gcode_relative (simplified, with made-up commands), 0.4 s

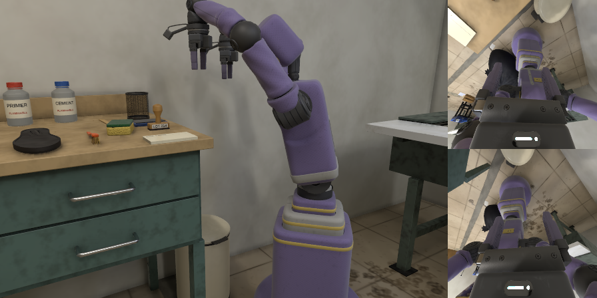R 357 -137 1015, -1 0 -100, 0 -100 0, 68. L 379 115 1051, -1 0 -100, 0 -100 0, 68. Camera 7 1115 1044, 27 -93 -24, -96 -28 0

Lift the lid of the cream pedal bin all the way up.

T1 G91 G1 X0.4 Y-0.1 Z-35.9
T2 G91 G1 X-0.4 Y-0.2 Z-36.2
